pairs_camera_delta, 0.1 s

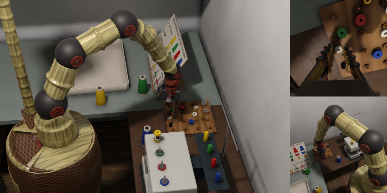R 122 87 2068, -1 73 68, 99 12 -11, 27. Base. Camera 1521, 0 -73 -69

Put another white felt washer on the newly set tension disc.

position x=+1 y=+6 z=+6 rotation rx=+0.1 ry=+0.1 rz=-0.1 | base forward=+0 left=+0 turn_left=+0.0
